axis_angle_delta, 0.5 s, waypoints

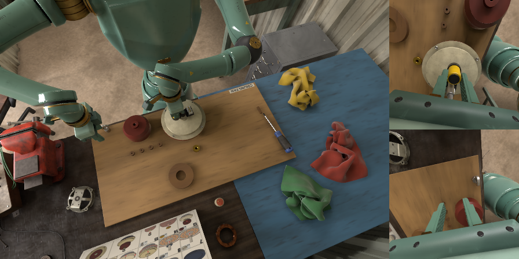R 422 -314 160, 1 1 -100, -100 -2 -1, 38. L 425 -34 149, 0 1 -100, -100 -4 0, 26. Base. Camera 770 -78 801, -36 13 -93, 34 94 0

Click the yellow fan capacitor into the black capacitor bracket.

right position: 0.0 0.0 0.0
left position: 0.0 0.0 0.0; gripper: 4.1
base: 0.0 0.0 0.0
